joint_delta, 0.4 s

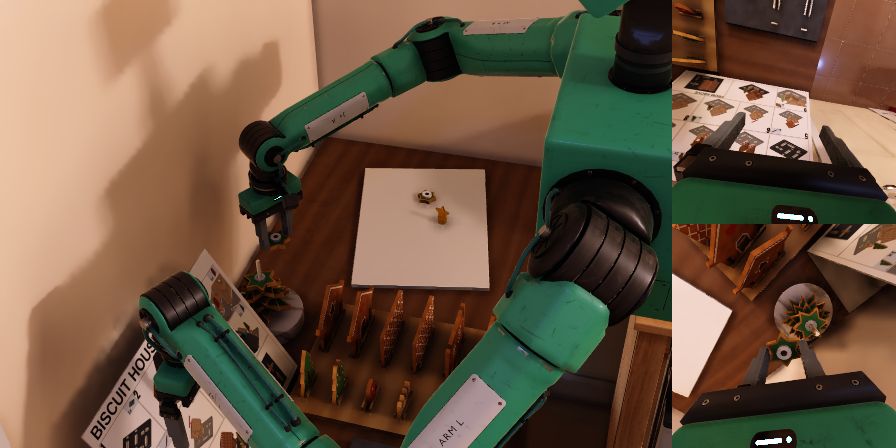R joints 68 28 -86 77 -107 79 -98, 661 -154 184, 0 1 -100, 53 85 0, 43. L joints 34 35 -24 99 46 -115 28, 584 325 271, 0 0 -100, 0 100 0, 110. Torso joints 845. Base. Camera 60 1071 1329, 28 -72 -64, -95 -32 -6

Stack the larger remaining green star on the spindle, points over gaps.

R509424497424503501472494 L500500500501500500501500 B500500500
